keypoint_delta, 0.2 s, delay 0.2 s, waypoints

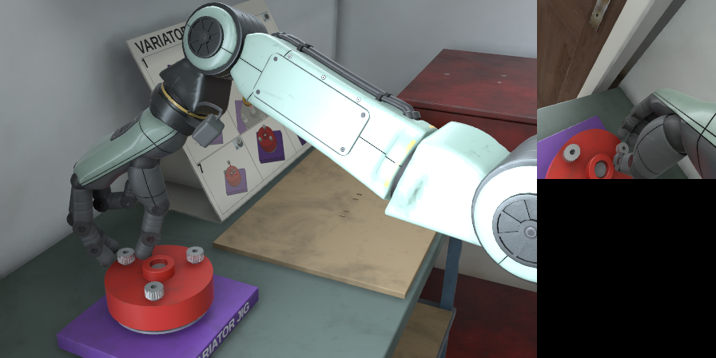R -166 381 618, 0 100 1, -100 0 1, 21, tips 19 36 148, 31 76 150, 8 76 150, -14 49 80. Camera 1278, 0 43 90, 100 0 0

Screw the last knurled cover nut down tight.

R501499502484501517512501480t500503500i500495500m500495500r500500500
